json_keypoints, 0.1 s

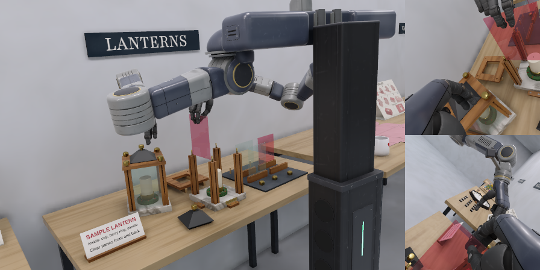R 446 119 345, -10 33 -94, -32 88 34, 0, tips 20 56 113, 22 66 127, 4 63 125, -10 40 66, -22 39 60. L 412 341 325, 0 -1 -100, -85 52 0, 62, tips 15 -8 125, 24 -85 125, 6 -85 126, -10 -40 66, -21 -39 60. Base. Camera -669 716 591, 86 -46 -23, -49 -87 -8
{"right": {"points": [457.5, 79.4, 457.5, 448.8, 110.1, 341.4, 442.5, 127.8, 348.3], "thumb": [19.6, 55.6, 113.3], "index": [21.5, 65.7, 126.5], "middle": [3.6, 62.7, 125.4], "ring": [-9.7, 40.2, 66.3], "little": [-21.6, 39.1, 60.1]}, "left": {"points": [411.9, 342.0, 445.2, 376.4, 362.4, 325.1, 446.7, 319.5, 325.3], "thumb": [14.8, -7.9, 124.7], "index": [23.9, -85.1, 125.4], "middle": [6.1, -85.3, 125.5], "ring": [-9.8, -40.0, 66.1], "little": [-20.9, -39.3, 59.6]}, "base": [0.0, 0.0, 0.000]}

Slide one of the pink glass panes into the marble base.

{"right": {"points": [458.0, 78.6, 455.3, 449.3, 109.4, 339.3, 443.0, 127.1, 346.1], "thumb": [20.7, 67.7, 104.4], "index": [21.2, 57.1, 124.4], "middle": [3.2, 56.7, 123.3], "ring": [-10.2, 40.2, 65.8], "little": [-20.6, 38.6, 59.4]}, "left": {"points": [411.7, 341.7, 445.4, 376.3, 362.1, 325.3, 446.4, 319.3, 325.4], "thumb": [14.9, -7.4, 124.7], "index": [23.9, -85.3, 125.4], "middle": [6.0, -85.5, 125.6], "ring": [-9.9, -39.9, 65.8], "little": [-21.3, -39.3, 58.9]}}
